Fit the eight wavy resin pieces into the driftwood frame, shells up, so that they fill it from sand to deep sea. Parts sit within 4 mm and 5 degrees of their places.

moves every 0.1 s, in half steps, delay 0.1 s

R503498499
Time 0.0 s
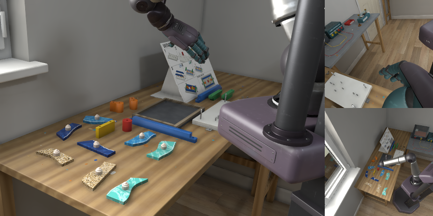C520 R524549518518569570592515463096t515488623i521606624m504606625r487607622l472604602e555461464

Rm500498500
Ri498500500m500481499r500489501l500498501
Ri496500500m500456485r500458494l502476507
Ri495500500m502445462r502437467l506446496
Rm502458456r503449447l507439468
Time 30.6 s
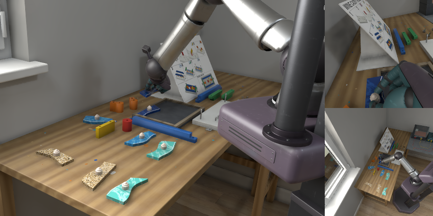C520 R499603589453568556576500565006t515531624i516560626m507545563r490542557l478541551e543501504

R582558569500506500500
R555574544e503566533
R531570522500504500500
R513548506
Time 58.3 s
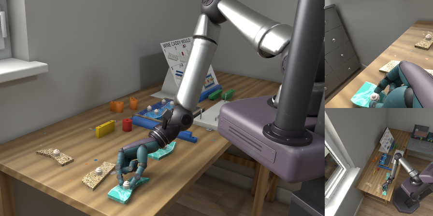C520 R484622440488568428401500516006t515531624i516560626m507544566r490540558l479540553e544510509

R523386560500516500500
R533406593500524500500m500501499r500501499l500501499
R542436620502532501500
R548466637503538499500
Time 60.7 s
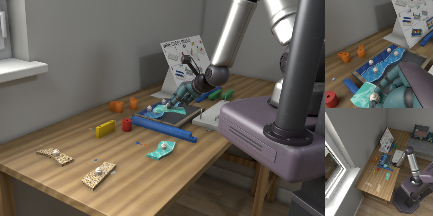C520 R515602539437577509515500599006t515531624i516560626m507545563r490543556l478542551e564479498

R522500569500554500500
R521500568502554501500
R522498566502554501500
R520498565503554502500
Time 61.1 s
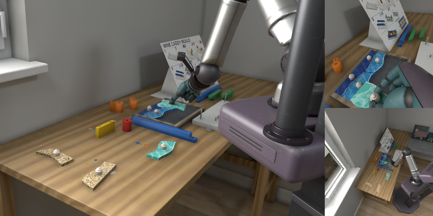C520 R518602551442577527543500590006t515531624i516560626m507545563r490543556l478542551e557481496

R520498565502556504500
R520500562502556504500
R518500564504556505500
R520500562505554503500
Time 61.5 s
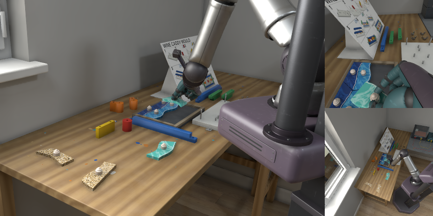C520 R522602563452575545568500573006t515531624i516560626m507545563r490543556l478542551e549484495

R518500561505554503500
R516498560505554503500
R516500560505554503500
R516504560506554502500
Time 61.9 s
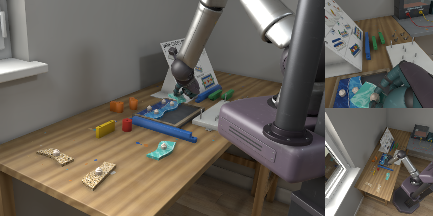C520 R525602574466573560587500549006t515531624i516560626m507545563r490543556l478542551e544490497

R516508557506554502500
R516512557506554502500
R513520554506554502500
R513528551506554502500
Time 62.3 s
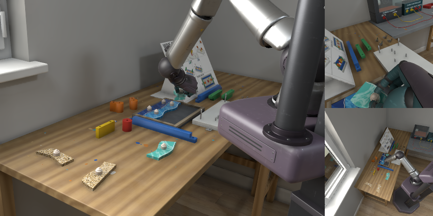C520 R528604584486571569598499521006t515531624i516560626m507545563r490543556l478542551e542500502

R511538543506554502500
R508546531506554502500
R504552519504546500500
R502556508503534499500
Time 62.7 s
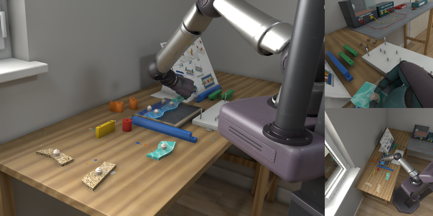C520 R530610591507568573600500491006t515531624i516560626m507545563r490543556l478542551e539517508

R501546503503520499500
R503530499500510500500
hold
hold
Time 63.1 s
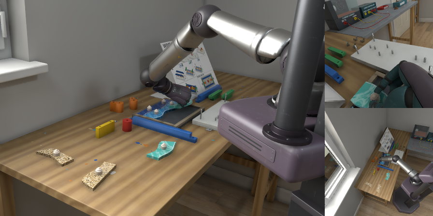C520 R530617592516568572598500478006t515531624i516560626m507545563r490543556l478542551e537527509

hold
hold
R499502497503500502500
R499506497
R499510497503502502500
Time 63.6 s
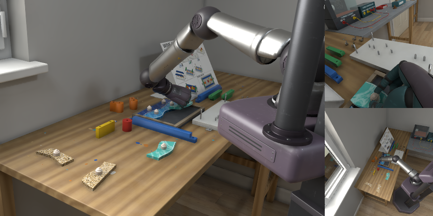C520 R530618592516567572598500478006t515531624i516560626m507545563r490543556l478542551e537527509

R501514498
R501514498502500501500
R501516498
R502512501
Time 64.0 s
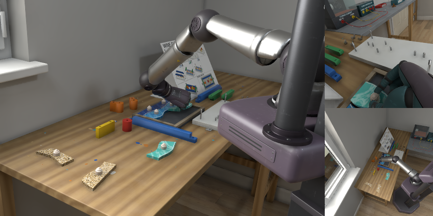C520 R530620592516567573597501478006t515531624i516560626m507545563r490543556l478542551e537529509

R501510503
R500506504
hold
R502502501
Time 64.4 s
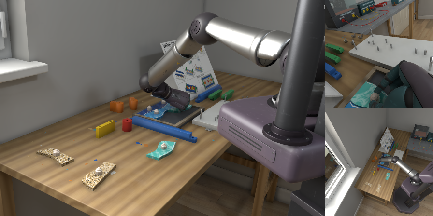C520 R529622592516567573598501478006t515531624i516560626m507545563r490543556l478542551e537531509

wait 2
Rt501507498i501494498
R503498499t500502499i500498499
R500494500t500499500i500501500
R497488501t500497500i500503500
R498466499498500499500t500495500i499505500
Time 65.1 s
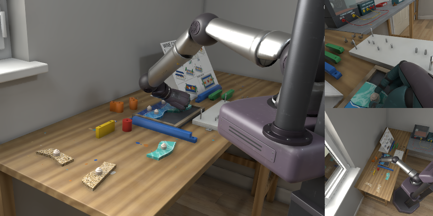C520 R529622592516567573598501478009t515530624i515562626m507545563r490543556l478542551e537531509

R499444494497500498500t500494500i500508500m500498503r500498504l500498504
R501424469497492498500t500498500i500505500m500499504l500499503
R499420438498484499500m499499508r500498507l501498506e502378471
R498432404500478500500m499499507r500499504l500499503e496368457
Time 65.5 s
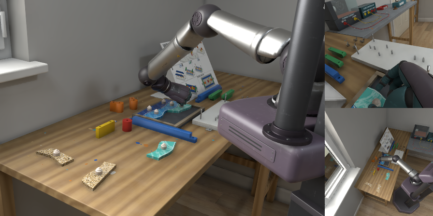C520 R528612589514568572598500481015t515525624i515568626m507544567r490541560l478540554e537519508

R498454380500476500500m500500503r500500504l500500503e491380447
R497476367500476500500m500500502r500500502l500500502
R497490363498476499500m500500502r500500502l501499502
R497496360498476499500m500500502r500500502l501499502
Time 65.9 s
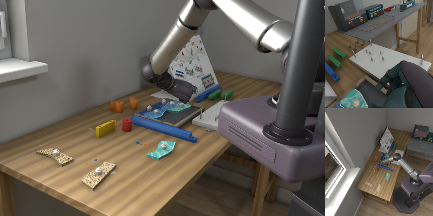C520 R527606569504567574600500495015t515526624i515569626m506543572r490541564l478539558e535501499

R497498360498474499500m500501502
R497498360500474500500r500499501
R497500360499474502500
R498500361499476502500
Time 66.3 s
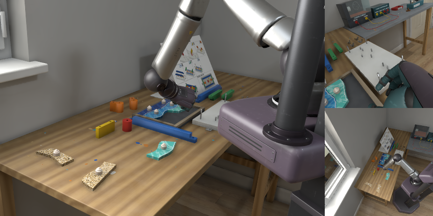C520 R525606546493568573599500510015t515526624i515568626m506544574r490540566l479539559e532493490

R497500363500476500500
R497500363500476500500
R496502362500474500500
R497508363500474500500
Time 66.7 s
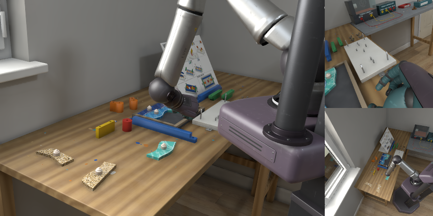C520 R524606524482568572597500524015t515526624i515568626m506544574r490540566l479539559e527489481

R496514365500474500500
R495522366500476500500
R497528367500476500500
R496536372498476499500
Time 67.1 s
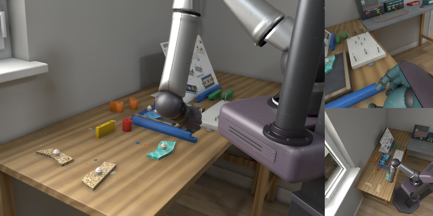C520 R522609502472567568593500538015t515526624i515568626m506544574r490540566l479539559e519492472

R498538377500476500500
R499536397500480500500
R500528419500484500500
R501518451
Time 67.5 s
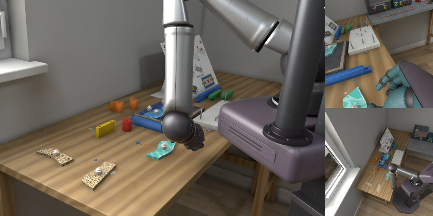C520 R521615484464567565587499549015t515526624i515568626m506544574r490540566l479539559e510500462

hold
hold
hold
hold
R492504516
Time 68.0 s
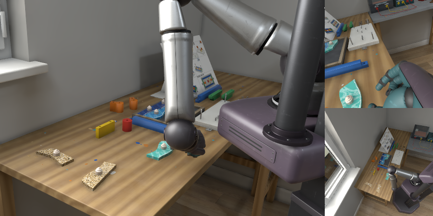C520 R520616481463568564586499550015t515526624i515568626m506544574r490540566l479539559e509502460

R479508536
R462514559
R454520572
R455526571500498500500
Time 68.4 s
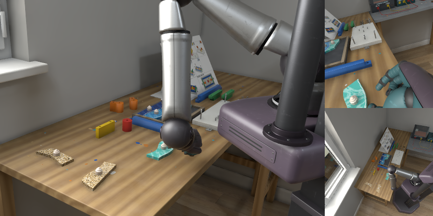C520 R516618487463568564587500550015t515526624i515568626m506544574r490540566l479539559e510502464

R463530562
R476530542
R487528525
R495520511
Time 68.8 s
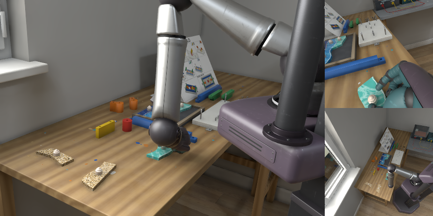C520 R510623497463568564586499551015t515526624i515568626m506544574r490540566l479539559e510506468

hold
hold
hold
R501500498
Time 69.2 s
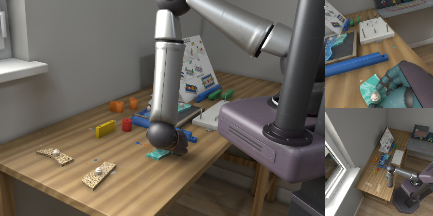C520 R510625498463568564586499551015t515526624i515568626m506544574r490540566l479539559e509507468

hold
Rt500504500i500494500
R503500499
R503502499t500504500i500494500
Rt499504500i500494500
Rt500503500i501494500
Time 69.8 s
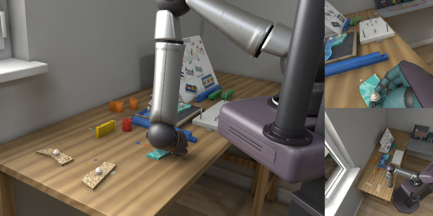C520 R510625498463568564586499551008t516530624i515562626m506544574r490540566l479539559e509508468

Rt499500500i500497499
Rt500504499i501494498m500500499r500500499
Rt500506498i501494497m500500497r500500497l500500498
R503486499t500505498i501495498
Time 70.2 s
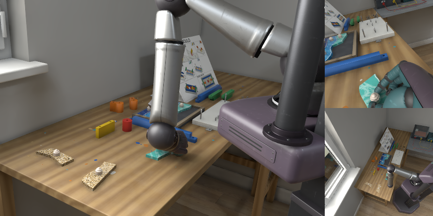C520 R510625498463568564586499551007t516530624i516560626m506544573r491540565l479539559e509508468

R503462499t499504499i500496499m500500497r500500497l501500497
R504432509m500500497l501501498
R505406525500502500500t500504499m500500497r499501498l500501498
R507402552t501504499
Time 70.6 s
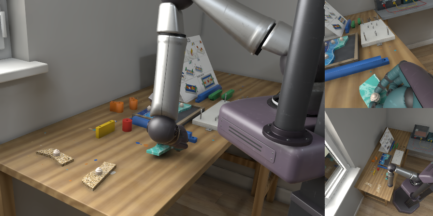C520 R510617499463568564586499551007t515530624i515560626m507544569r490540562l479540556e513500468

R510414585t502505499l500501499
R513440610500502500500t502506498i501495498m500500499r500501498l500501499
R515466628t501507498i501494498m500500498l500501498
R516484634502504501500t500508498i501493498m500500497r500501498
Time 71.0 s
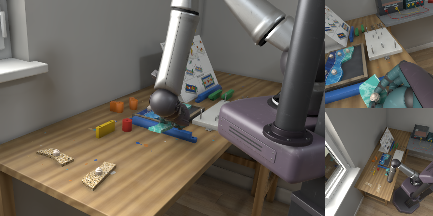C520 R511606515464568564587500550007t516530624i516560625m507544568r490541560l478541554e524488474

R517492637i501492498m500500497r500501498l500501498
R515496636t501508498m500500497r500501498l500501498
R515498636500502500500m500501498r500501498
R517500637m500501498r500501498
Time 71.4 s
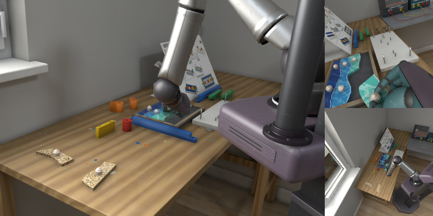C520 R514605537465568565588500548007t515531624i516560626m507545564r490542557l478542552e529488482

R517502637500504500500e523520546
R517516629
R516536617
R514556590
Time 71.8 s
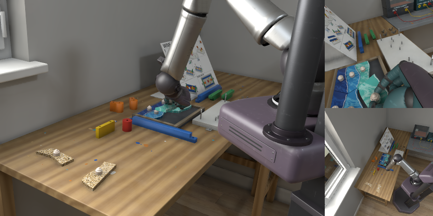C520 R516608559466568565588499547007t515531624i516560626m507545563r490543556l478542552e533493490

R508564555
R505554525
hold
R503514499
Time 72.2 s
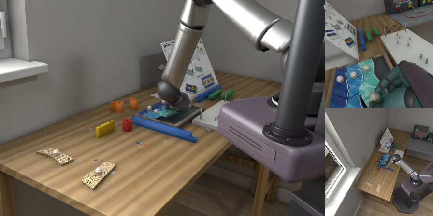C520 R517617566466568565588499547007t515531624i516560626m507545563r490543556l478542552e531502495

hold
hold
hold
R501502498499506502500
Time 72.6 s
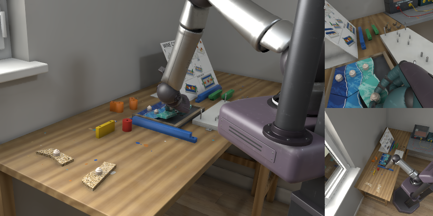C520 R517618566466568565588499547007t515531624i516560626m507545563r490543556l478542552e531503496

R500506496499508502500
R500510496500508500500
R502514497
R503514499
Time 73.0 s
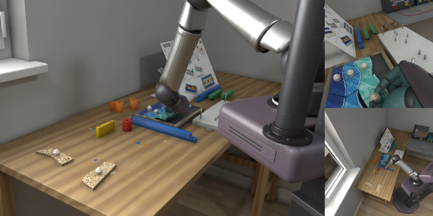C520 R517619565469568566590500543007t515531624i516560626m507545563r490543556l478542552e530504496

R502516501
R497512501
R494510501
R493506500
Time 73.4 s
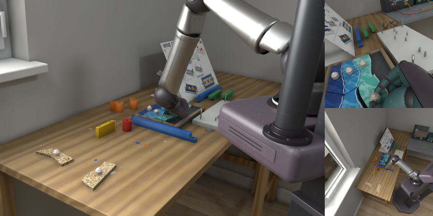C520 R516622566469568566590499543007t515531624i516560626m507545563r490543556l478542552e530507497

R494504501
hold
hold
hold
